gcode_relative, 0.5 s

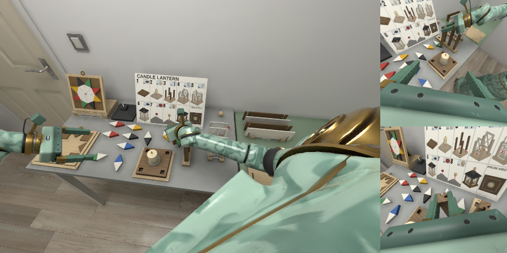R 526 -281 981, 84 -11 -54, -12 -99 1, 18. L 557 44 1084, -14 -81 -58, -98 17 -1, 110. Base. Head -38 49. Camera 84 -48 1544, 52 -40 -76, -61 -79 0

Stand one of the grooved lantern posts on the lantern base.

T1 G91 G1 X-28.1 Y55.9 Z-0.5 A0.3 B-0.1 C20.1 S0.0
